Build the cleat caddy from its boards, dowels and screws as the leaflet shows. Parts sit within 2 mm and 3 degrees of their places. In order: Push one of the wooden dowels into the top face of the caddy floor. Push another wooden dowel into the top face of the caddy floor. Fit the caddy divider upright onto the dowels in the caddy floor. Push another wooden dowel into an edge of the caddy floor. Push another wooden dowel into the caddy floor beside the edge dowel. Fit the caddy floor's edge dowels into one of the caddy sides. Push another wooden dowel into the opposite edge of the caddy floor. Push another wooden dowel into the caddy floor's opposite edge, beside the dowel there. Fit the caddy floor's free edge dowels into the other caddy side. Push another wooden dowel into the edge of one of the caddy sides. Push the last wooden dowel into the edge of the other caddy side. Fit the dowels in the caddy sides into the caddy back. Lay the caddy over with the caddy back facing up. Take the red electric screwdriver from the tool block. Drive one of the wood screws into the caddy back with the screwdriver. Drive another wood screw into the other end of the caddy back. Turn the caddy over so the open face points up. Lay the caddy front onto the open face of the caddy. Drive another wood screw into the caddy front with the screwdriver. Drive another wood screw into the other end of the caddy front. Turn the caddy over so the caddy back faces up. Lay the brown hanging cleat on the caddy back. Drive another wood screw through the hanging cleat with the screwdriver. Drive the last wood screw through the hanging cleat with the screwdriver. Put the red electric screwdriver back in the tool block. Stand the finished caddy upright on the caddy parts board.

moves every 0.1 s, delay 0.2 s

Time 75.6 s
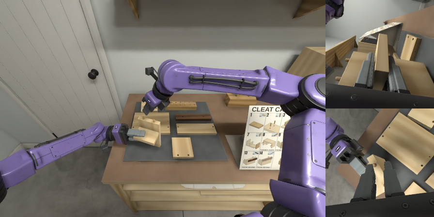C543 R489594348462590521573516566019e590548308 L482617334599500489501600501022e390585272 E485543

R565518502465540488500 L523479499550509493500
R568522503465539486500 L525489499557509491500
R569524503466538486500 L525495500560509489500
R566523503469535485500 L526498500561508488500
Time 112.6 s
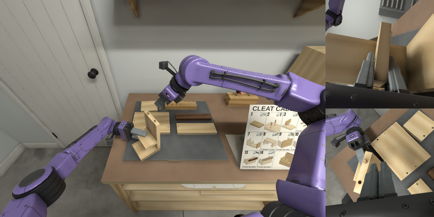C543 R494590349447582523544504590006e600552304 L481632341595500469500600500022e413606280 E485543

R494510486501496499500
R498505494500498500500
hold
hold
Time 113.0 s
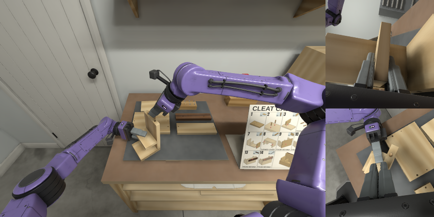C543 R490593340447582520535499594006e600552304 L482632341595500469500600500022e413606280 E485543

hold
R500503500
R500505501
R500508500
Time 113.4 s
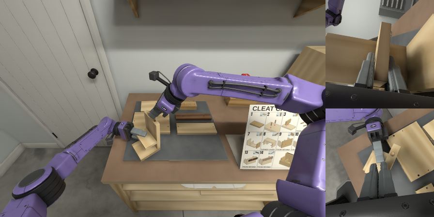C543 R490593340447582520534500594006e600552304 L481632341595500469500600500022e413606280 E485543

R500508500
R500509500
R500509500
R500507500
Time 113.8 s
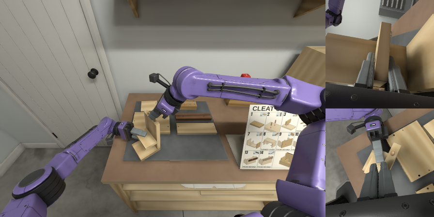C543 R490595340447582520534500594006e600553305 L481632341595500469500600500022e413606280 E485543

R500505500500500500500
hold
R500504500
hold
hold
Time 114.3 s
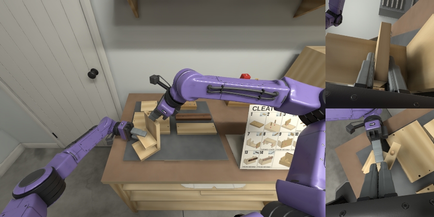C543 R490596340446582520534500594006e600553305 L481632341595500469500600500022e413606280 E485543

R500502500500500500510
R500499500
R500494500
R500488500e500500500
R500487499
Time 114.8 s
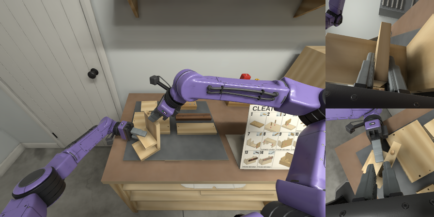C543 R490596340446582520534500594016e600553305 L482632341595500469500600500022e413606280 E485543

R500489500
hold
R500496500
hold
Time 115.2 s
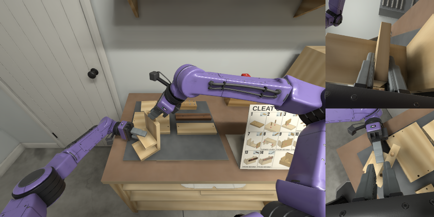C543 R490592340446582520534500594016e600553305 L481632341595500469500600500022e413606280 E485543

hold
hold
R500500500500500500484
hold
hold
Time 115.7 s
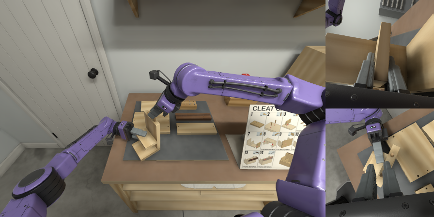C543 R490592340446582520534500594013e600553305 L481632341595500469500600500022e413606280 E485543

hold
R500501500
R500505499
R500510499
R500514499
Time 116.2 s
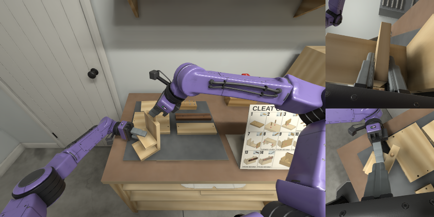C543 R490592340446582520534500594000e600553305 L481632341595500469500600500022e413606280 E485543

R500517500
R500520500
R500522500
R500523500
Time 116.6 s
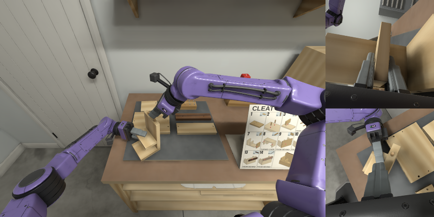C543 R490595340445581521534499594000e600554305 L481632342595500469500600500022e413606280 E485543

R500523501
hold
hold
hold
